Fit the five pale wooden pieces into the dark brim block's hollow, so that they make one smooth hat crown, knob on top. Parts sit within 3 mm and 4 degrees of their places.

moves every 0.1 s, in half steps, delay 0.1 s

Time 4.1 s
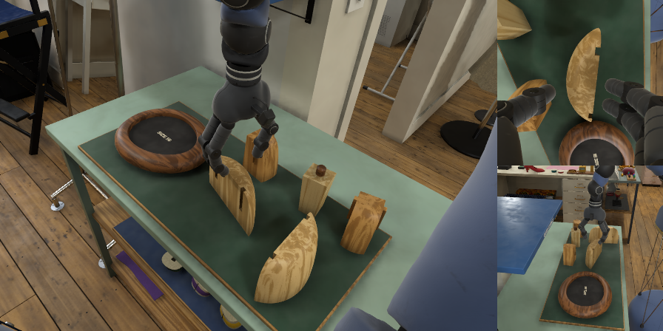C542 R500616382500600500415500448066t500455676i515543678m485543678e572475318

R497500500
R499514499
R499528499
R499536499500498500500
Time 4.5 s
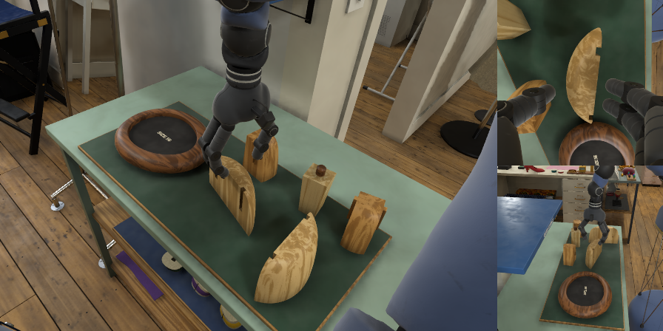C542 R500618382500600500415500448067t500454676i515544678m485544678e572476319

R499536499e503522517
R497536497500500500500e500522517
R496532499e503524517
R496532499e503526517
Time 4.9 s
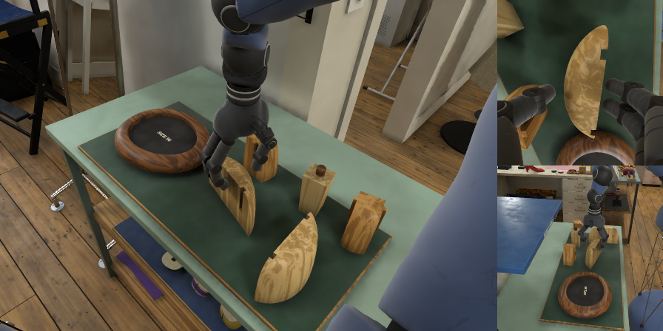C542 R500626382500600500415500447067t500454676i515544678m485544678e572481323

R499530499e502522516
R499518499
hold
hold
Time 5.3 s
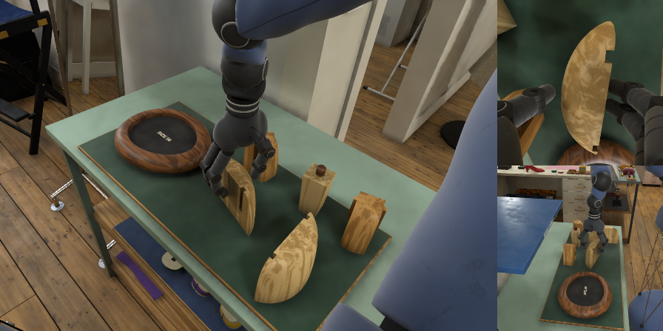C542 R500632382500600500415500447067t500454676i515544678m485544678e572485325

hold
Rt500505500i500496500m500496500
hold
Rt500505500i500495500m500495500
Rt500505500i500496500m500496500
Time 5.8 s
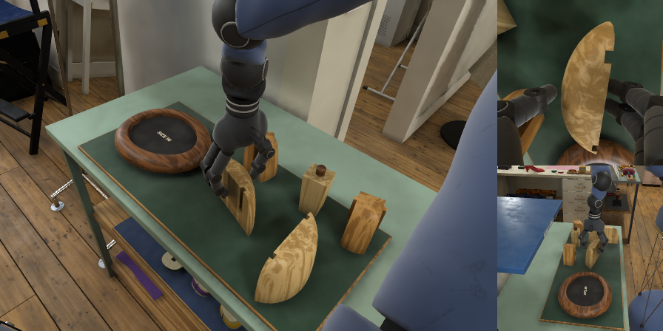C542 R500631382500600500415500447061t500458676i515541678m485541678e572485325

Rt500505500i500496500m500496500
Rt500505500i500496500m500496500
Rt500505500i500496500m500496500
Rt500505500i500496500m500496500
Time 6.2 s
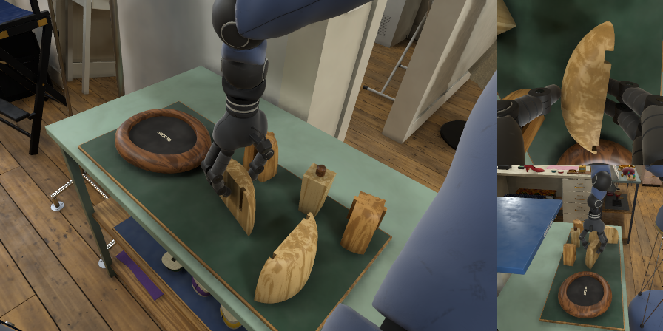C542 R500631382500600500415500447051t500463676i515537678m485537678e572485325

Rt500499500i500496500m500496500
Rt500504499i500498500m500498500
Rt500513496i500491498m500491498
Rt500522493i500486496m500486496
R497492500t500523493i500484496m500484496
R497474500t500523493i500483496m500483496
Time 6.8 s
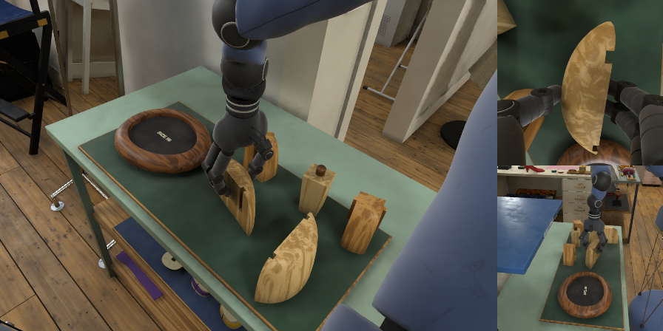C542 R500631382500600500415500447045t500466676i515534678m485534678e572485325

R494452503
R485434516500496500500
R472426534500494500500e470466493
R455438557500490500500e448474513
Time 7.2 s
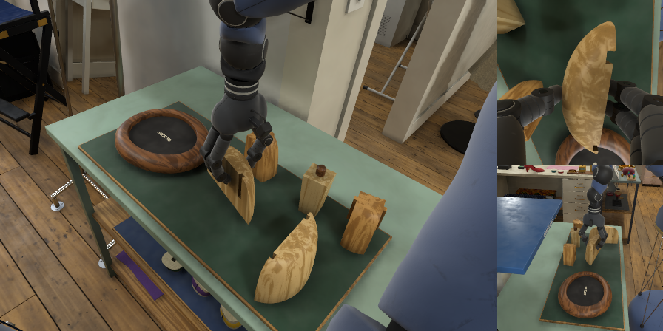C542 R499621384499600500416500446045t500467676i515534678m485534678e571480323

R443460576500488500500e434492536
R432482593500488500500e419508555
R425494603500486500500e409518562
R422500603501486499500e403526562
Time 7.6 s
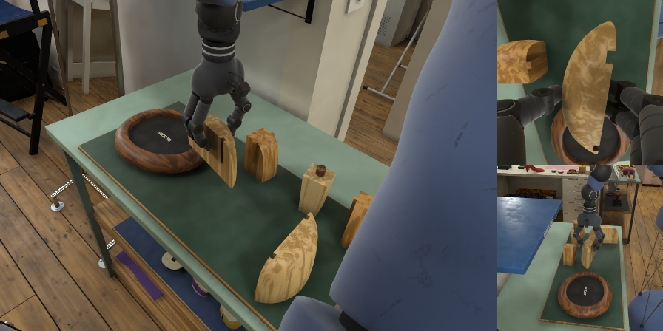C542 R486614402499600499421499438045t500467676i515534678m485534678e557477329

R422500603503486500500e400530559
R422500603503486500500e397532556
R425502603503486500500e394538553
R430506594503488500500e399540546
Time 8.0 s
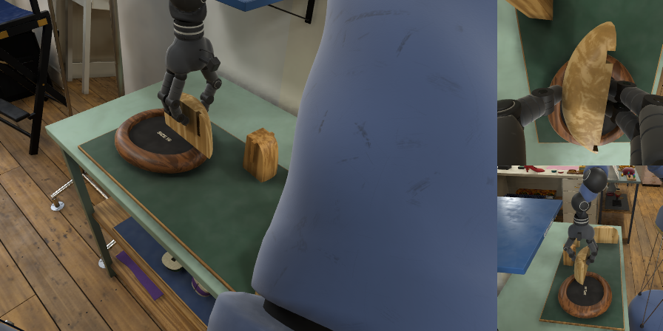C542 R470615425500600499428499430045t500467676i515534678m485534678e535482342

R440506578503490500500e416542538
R460506553e452544532
R478508529e483544526
R494502511
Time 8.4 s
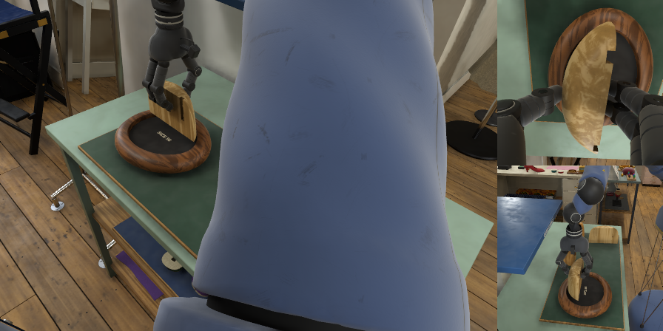C542 R459618440500600499433499426045t500467676i515534678m485534678e517491351

R501498501
hold
hold
hold
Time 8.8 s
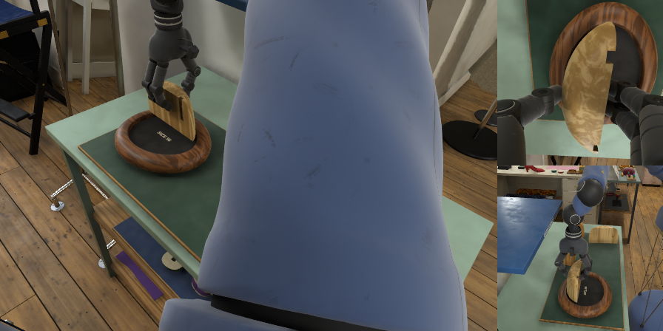C542 R458618441500600500432500426045t500467676i515534678m485534678e516494352

R499496499
R500496497
R501496496
hold
hold
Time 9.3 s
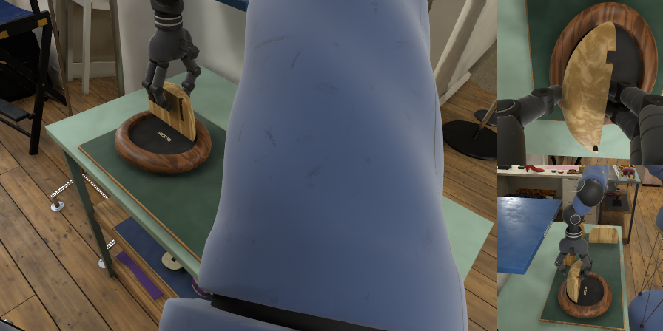C542 R459618441500600500432500426045t500467676i515534678m485534678e517494352

R500496497
R503506500499500501500
R506518503
R504518504
R503514503
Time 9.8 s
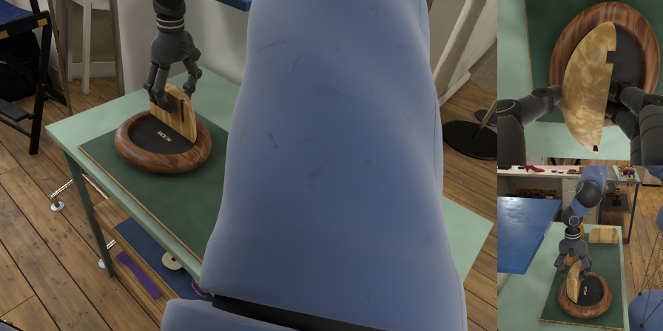C542 R459621441499600499432499426045t500467676i515534678m485534678e517495353

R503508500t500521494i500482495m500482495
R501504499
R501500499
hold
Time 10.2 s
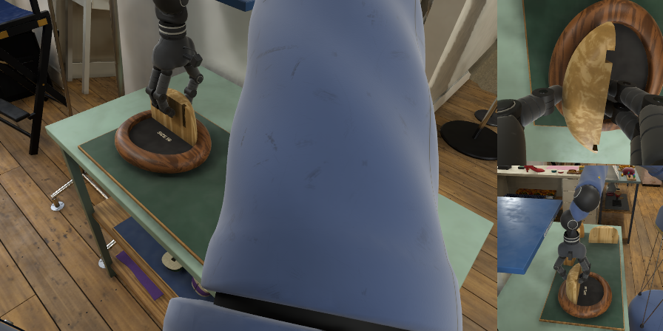C542 R460623442499600499432498426045t500467676i515534678m485534678e518497354

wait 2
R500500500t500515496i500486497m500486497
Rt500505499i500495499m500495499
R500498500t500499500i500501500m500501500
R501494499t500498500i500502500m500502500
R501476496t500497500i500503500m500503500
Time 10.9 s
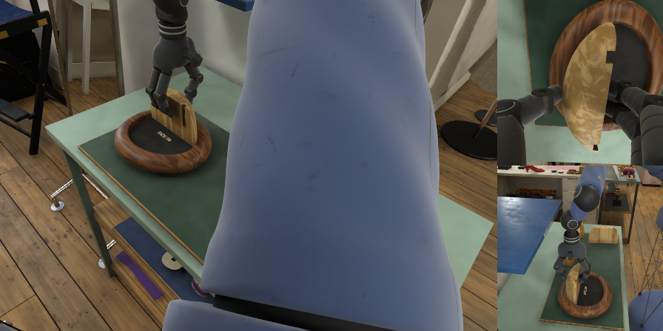C542 R460623442499600499432499426048t500466676i515536678m485536678e517497354

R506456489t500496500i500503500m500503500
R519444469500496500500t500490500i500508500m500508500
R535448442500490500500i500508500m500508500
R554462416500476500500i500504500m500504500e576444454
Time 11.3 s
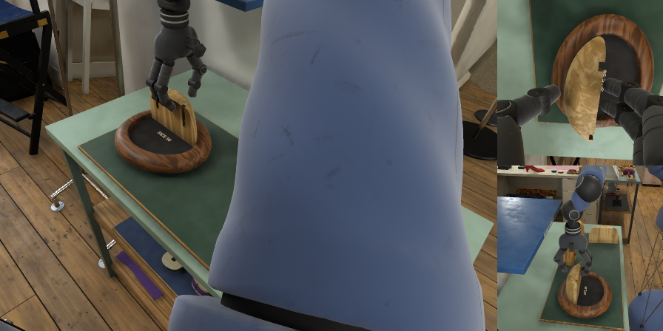C542 R463615438499600500434499425060t500459676i515542678m485542678e521492350

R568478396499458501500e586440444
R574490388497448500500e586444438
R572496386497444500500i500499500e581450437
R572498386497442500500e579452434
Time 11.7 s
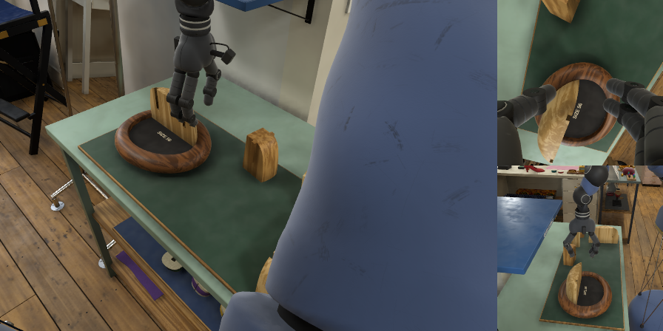C542 R478611415499600500461500408067t500455676i515545678m485545678e539478338

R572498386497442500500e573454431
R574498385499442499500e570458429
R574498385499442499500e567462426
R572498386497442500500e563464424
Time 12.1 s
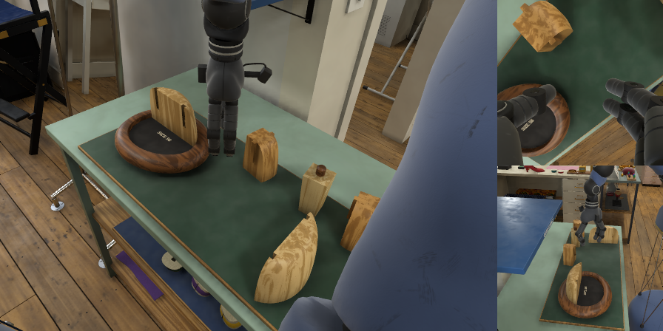C542 R494611391500600501504501400067t500455676i515544678m485544678e555467322

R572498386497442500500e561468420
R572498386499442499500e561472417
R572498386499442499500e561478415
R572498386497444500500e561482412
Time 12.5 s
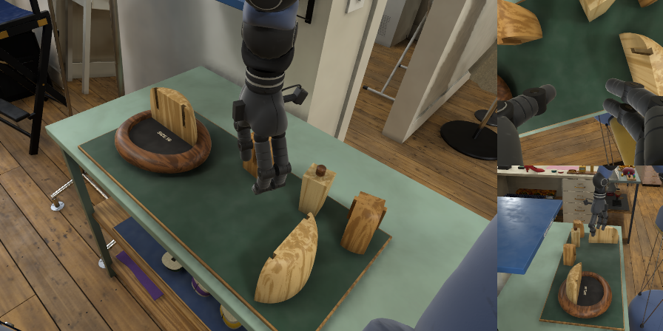C542 R510611366499600501546501411067t500455676i515544678m485544678e569459303

R570500389496446499500e563488410
R564504398499454499500e559496417
R556512412499466499500
R539518440499482499500e558528464
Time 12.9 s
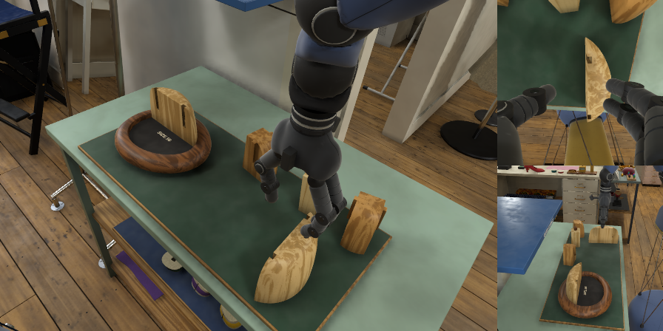C542 R523612345499600501573501432067t500455676i515544678m485544678e583456282

R519524466496494499500e555546492
R506516489e534534505
R500504497499500499500
hold
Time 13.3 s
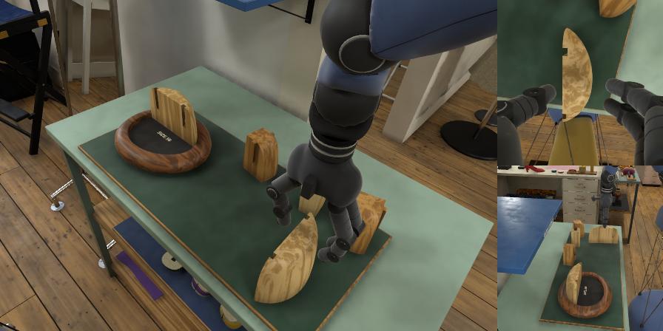C542 R529616336499600500579501438067t500455676i515544678m485544678e593462278

hold
hold
R497498500
R496498501
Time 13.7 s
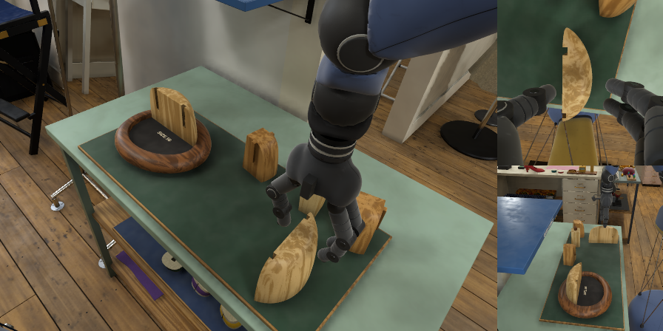C542 R529616336499600500579501438067t500455676i515544678m485544678e593462278

hold
R494498500
hold
hold
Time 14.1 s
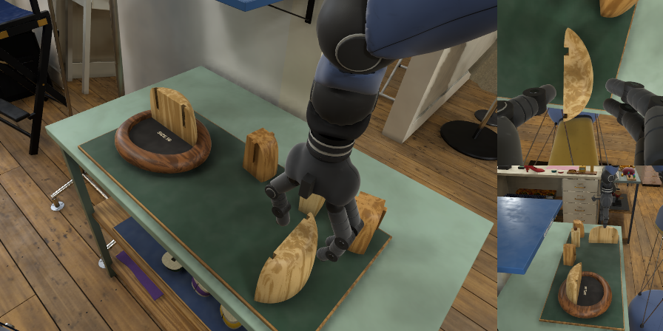C542 R529616336499600500579501438067t500455676i515544678m485544678e592462278

hold
R496512499e524530512
R496528499e543556525
R497536500e547570529
R496536499e546572528
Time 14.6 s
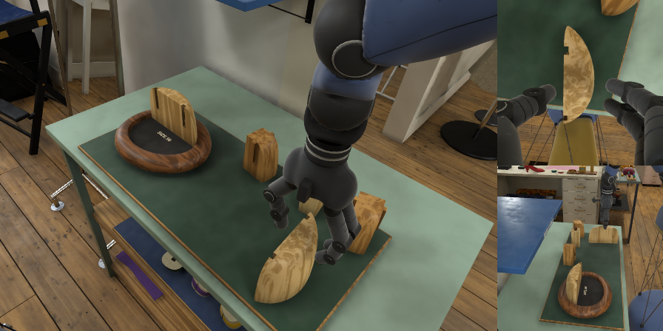C542 R528618336499600500579500438067t500455676i515544678m485544678e596467281

R496536499e543572525
R497534497e538570524
R497534497e527556521
R496530499e513536518
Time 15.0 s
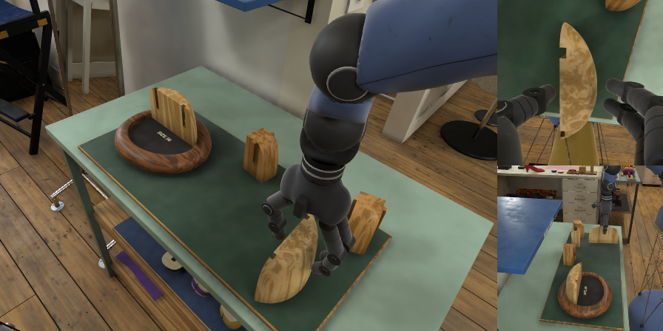C542 R528626336499600500579501438067t500455676i515544678m485544678e605482287

R496518499
R497504500
R499498499
hold
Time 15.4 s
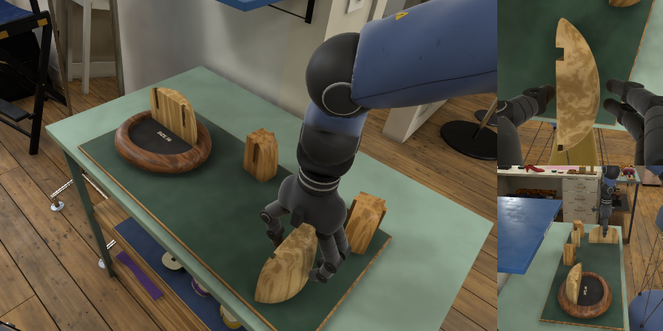C542 R528632336499600500579501438067t500455676i515544678m485544678e606486290

hold
hold
Rt500505500i500495500m500495500
hold
Ri500495500m500495500
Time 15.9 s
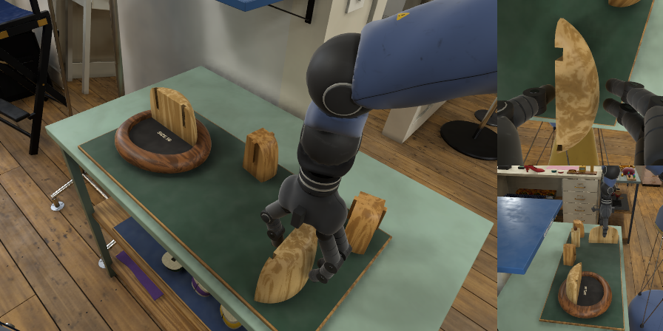C542 R528632336499600500579501438066t500455676i515544678m485544678e606486290

Rt500504500i500495500m500495500
Rt500504500i500495500m500495500
Rt500504500i500495500m500495500
Rt500504500i500495500m500495500
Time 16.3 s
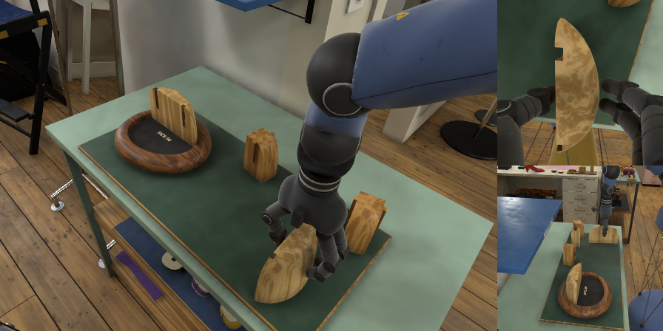C542 R528632336499600500579501438053t500462676i515537678m485537678e606486290

Rt500504500i500495500m500495500
Rt500499500i500495500m500499500
Rt500503499i500497499m500497499
Rt500512497i500492498m500490498
Rt500521494i500486496m500484496
R497486500t500523493i500483495m500482495
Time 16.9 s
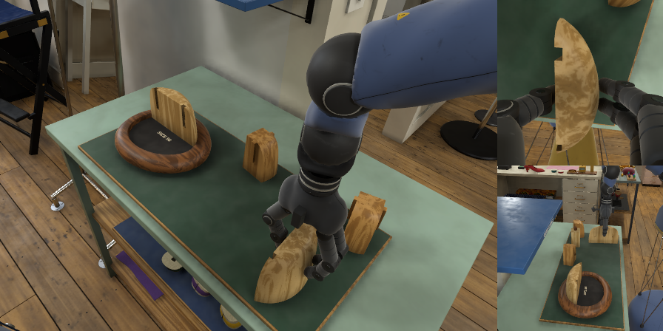C542 R528632336499600500579501438046t500465676i515532678m485534678e606486290

R496462501i500483495m500482495
R486440509500504500500t500522493i500482495m500481495
R472424523500514500500m500482495e474454486
R450428546500526500500e456456516
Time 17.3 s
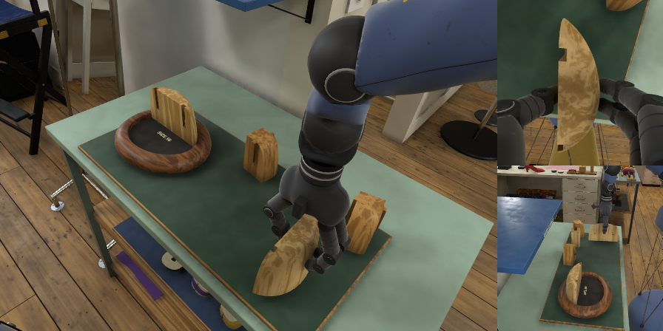C542 R528625337499600500578501437044t500466676i515532678m485533678e605482287

R426444570500540500500e440470553
R410468586500550500500e426488581
R402486592500554500500e423502596
R401494593500556500500e422512597
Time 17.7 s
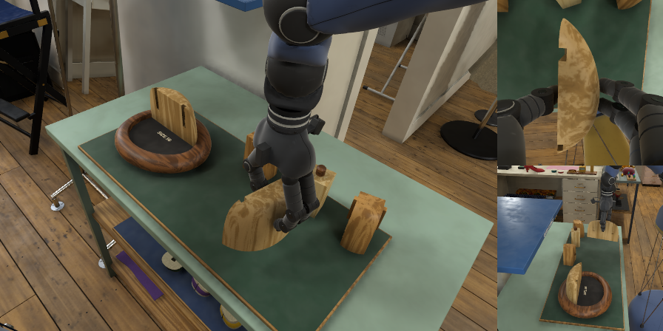C542 R514614351500600500557500418044t500466676i515532678m485533678e592474298

R401496593503556500500e420518593
R399498592503556500500e420522587
R399498592503556500500e419526583
R402496594503556500500e417530579
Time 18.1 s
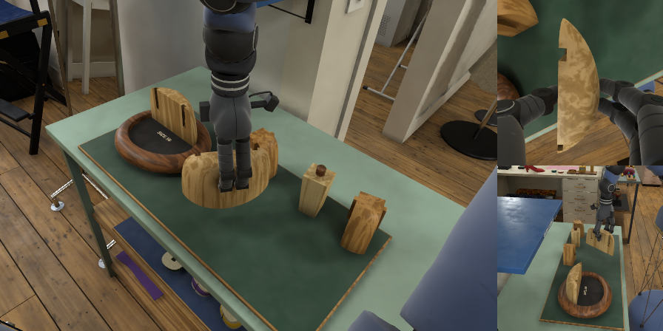C542 R493614371500600499518499402044t500466676i515531678m485533678e573477319

R402496594503556500500e416532574
R399496594504556501500e413536572
R399498594503556500500e410538566
R401498593503556500500e404542563
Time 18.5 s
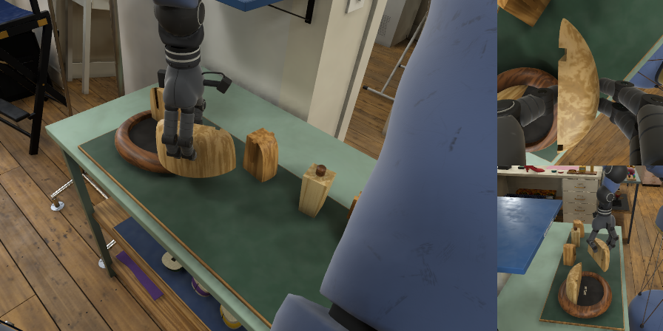C542 R471614393500600499476499403044t500466676i515531678m485533678e553483336

R401498593503556500500e403544559
R406502587503548500500e402544552
R416508580503534500500e406544545
R436514560503520500500e425538533
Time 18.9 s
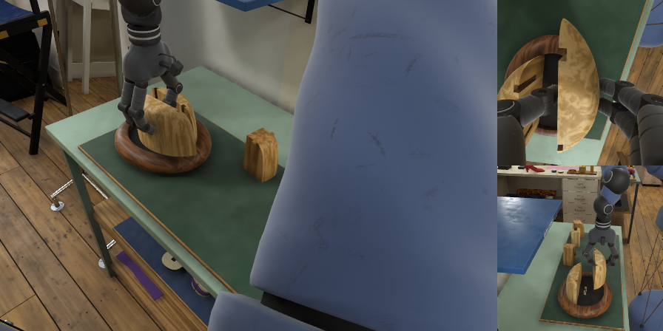C542 R453614411500600498442499418044t500466676i515531678m485533678e531492349

R464520534504508499500e458528520
R485516516e483520511
Re499510504
R503498500
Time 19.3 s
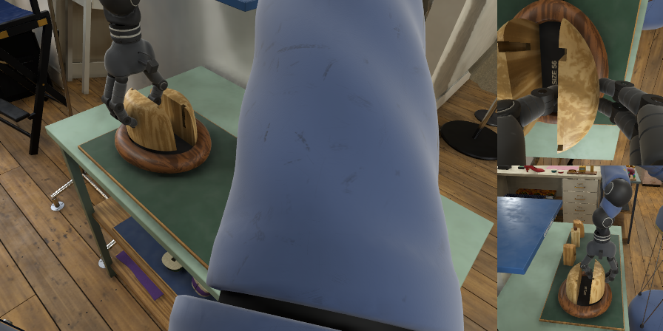C542 R440619422501600499432500427044t500466676i515531678m485533678e519498354

R503496497501500501500
hold
hold
hold
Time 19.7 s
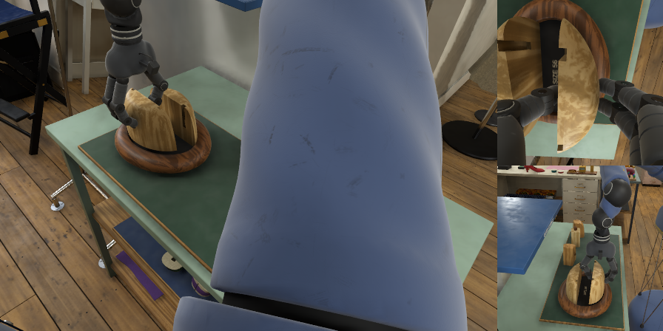C542 R441619422500600500432500427044t500466676i515531678m485533678e520499354

hold
R503494497
hold
hold
hold
